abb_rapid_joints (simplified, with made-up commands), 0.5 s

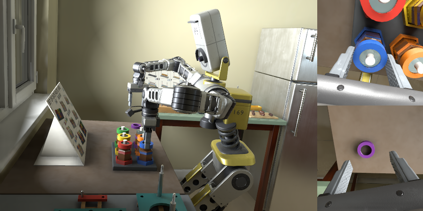R joints 127 63 -123 111 -75 85 109, 400 -300 152, 0 0 -100, 92 40 0, 69. L joints 111 56 -111 131 -83 80 -101, 328 192 107, 0 0 -100, 11 -99 0, 56. Torso joints 299. Base. Camera 344 1345 544, -4 -97 -23, -99 2 10
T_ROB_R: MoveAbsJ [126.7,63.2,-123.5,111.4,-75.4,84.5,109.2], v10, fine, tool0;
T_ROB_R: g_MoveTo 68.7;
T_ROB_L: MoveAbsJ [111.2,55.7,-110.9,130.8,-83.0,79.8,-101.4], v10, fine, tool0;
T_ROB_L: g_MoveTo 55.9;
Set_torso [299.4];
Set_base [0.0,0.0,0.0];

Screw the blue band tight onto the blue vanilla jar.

T_ROB_R: MoveAbsJ [126.7,63.1,-123.5,111.3,-75.4,84.5,109.2], v10, fine, tool0;
T_ROB_L: MoveAbsJ [110.2,55.6,-110.4,130.7,-83.5,80.1,-161.8], v10, fine, tool0;
T_ROB_L: g_MoveTo 43.7;
